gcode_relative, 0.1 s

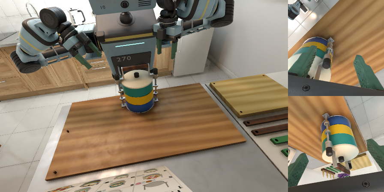R 353 -182 1139, 16 50 -85, -95 30 0, 109. L 394 150 1137, 0 0 -100, 82 57 0, 70. Base. Camera 973 -30 1410, -75 8 -66, 16 98 -7

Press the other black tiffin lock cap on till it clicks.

T2 G91 G1 X-6.4 Y14.0 Z4.7
